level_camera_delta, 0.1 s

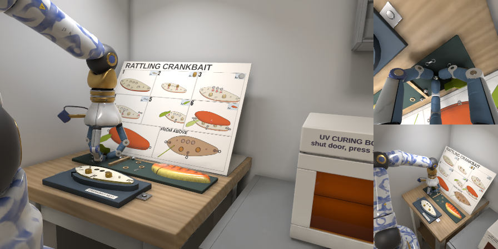R -205 222 682, 0 100 -1, 8 1 100, 13, tips 0 -14 133, 13 8 132, -13 7 133. Camera 229, 1 18 98, 100 -4 0

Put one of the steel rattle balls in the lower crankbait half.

R500501500500500500492t500505500i497498500m503498500
